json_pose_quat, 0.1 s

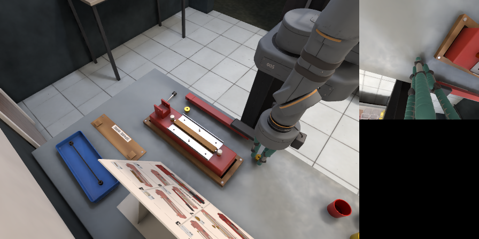R 327 98 25, -1 0 -100, 93 -37 -1, 21. Base. Camera 724 129 665, -42 -42 -80, -68 74 -3
{"arm": {"position": [0.327, 0.098, 0.025], "rotation": [0.004, -0.828, -0.561, 0.004], "gripper": 0.021}, "base": [0.000, 0.000, 0.000]}

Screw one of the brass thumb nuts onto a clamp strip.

{"arm": {"gripper": 0.012}}
